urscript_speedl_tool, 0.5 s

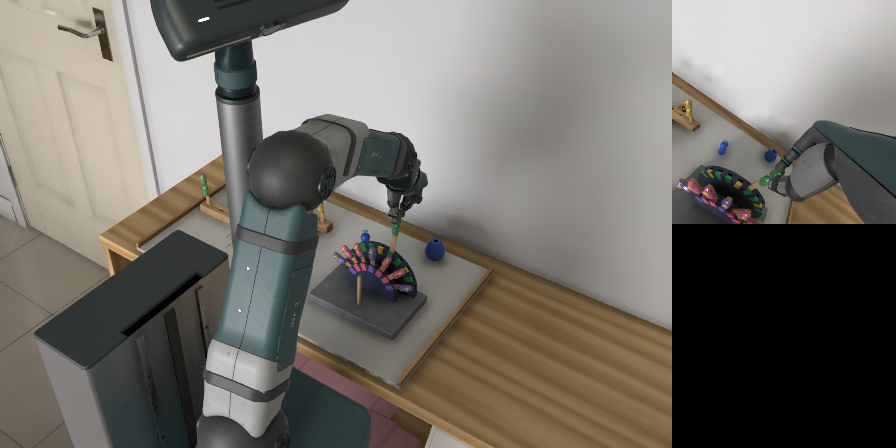R 117 857 1121, -14 99 8, 62 2 79, 1, tips 15 35 125, 16 58 126, 6 44 73. Base. Camera 1075, 0 62 79, 100 0 0

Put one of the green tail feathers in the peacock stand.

speedl(in_tool([-0.023, -0.001, 0.013, 0.00, 0.00, 0.03]), a=5)
rq_move(254)
set_thumb([0.000, 0.000, 0.000])
set_index([0.000, 0.000, 0.000])
set_middle([0.000, 0.000, 0.000])
set_base([0.000, 0.000, 0.000])
